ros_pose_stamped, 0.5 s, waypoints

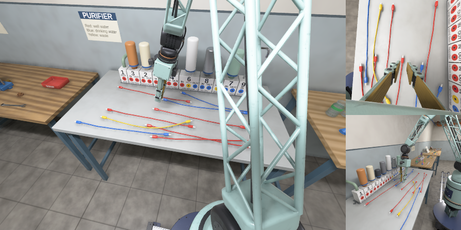R 722 -34 112, 15 17 -97, 75 -66 0, 26. Base. Head -24 45. Camera 55 177 651, 65 -29 -70, -41 -91 0
pose: {position: {x: 0.7219, y: -0.0337, z: 0.1121}, orientation: {x: -0.904, y: -0.412, z: -0.104, w: 0.047}}
gripper: {position: 0.0264}
base: {forward: 0.0000, left: 0.0000, turn_left: 0.000}
head: {pan: -0.418, tilt: 0.781}

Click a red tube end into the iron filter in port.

pose: {position: {x: 0.7275, y: -0.0211, z: 0.0807}, orientation: {x: -0.896, y: -0.424, z: -0.118, w: 0.055}}
base: {forward: -0.0001, left: -0.0002, turn_left: 0.000}
